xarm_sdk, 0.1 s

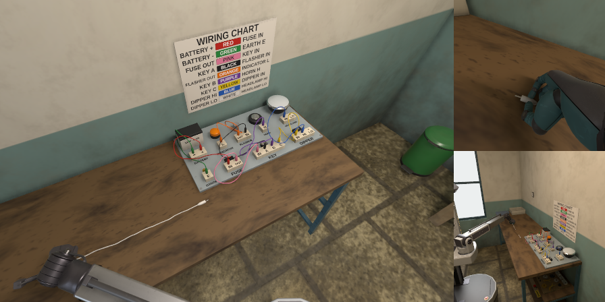R 636 689 5, -11 40 -91, 99 7 -9, 0, tips 17 37 104, 21 57 102, 7 32 71, -8 28 64, -17 31 57. Base. Camera 225 212 841, 61 -23 -76, -39 -92 -3
arm.set_servo_cartesian([636.0, 688.7, 5.4, -174.6, -23.7, 91.8])
arm.set_gripper_position(0)
arm.move_thumb(17.3, 37.4, 103.7)
arm.move_index(21.1, 56.8, 102.1)
arm.move_middle(6.9, 32.2, 70.5)
arm.move_ring(-7.7, 28.3, 64.3)
arm.move_little(-17.1, 31.1, 56.7)
base.move(0.0, 0.0, 0.0)

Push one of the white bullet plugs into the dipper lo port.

arm.set_servo_cartesian([636.8, 686.4, 41.5, -174.6, -23.8, 91.8])
arm.move_thumb(18.4, 39.9, 101.3)
arm.move_index(20.1, 54.3, 101.6)
arm.move_middle(6.9, 32.2, 69.9)
arm.move_ring(-7.9, 28.4, 63.7)
arm.move_little(-16.7, 31.3, 57.3)
base.move(0.0, 0.2, 0.0)
